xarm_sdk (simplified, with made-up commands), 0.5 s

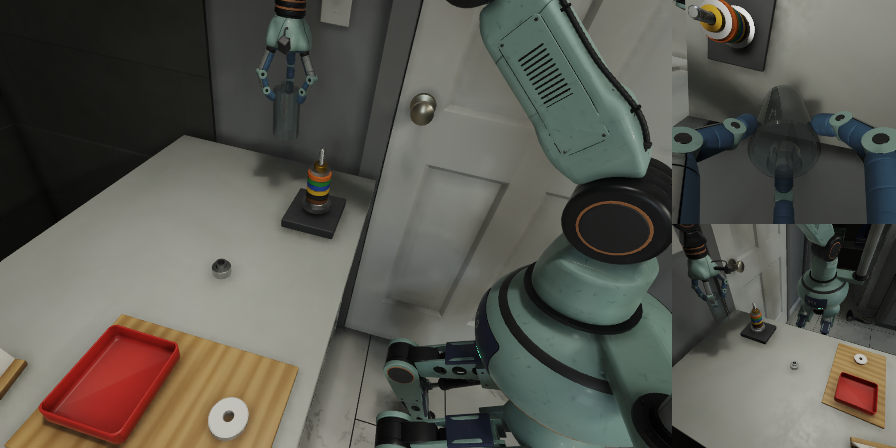R 538 -261 246, -1 0 -100, 96 -29 -1, 54, tips 0 -34 146, 30 17 146, -31 18 146. Base. Camera 283 487 521, 11 -78 -62, -96 -23 13
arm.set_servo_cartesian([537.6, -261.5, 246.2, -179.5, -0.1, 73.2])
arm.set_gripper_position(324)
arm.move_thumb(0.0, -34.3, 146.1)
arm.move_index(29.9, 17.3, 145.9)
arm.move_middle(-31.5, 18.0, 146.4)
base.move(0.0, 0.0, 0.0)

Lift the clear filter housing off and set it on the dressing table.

arm.set_servo_cartesian([556.2, -276.8, 129.0, -180.1, -0.2, 53.8])
arm.set_gripper_position(237)
arm.move_thumb(0.0, -21.6, 142.4)
arm.move_index(14.8, 8.6, 140.9)
arm.move_middle(-14.6, 8.0, 140.6)
base.move(-0.2, 0.0, 0.0)
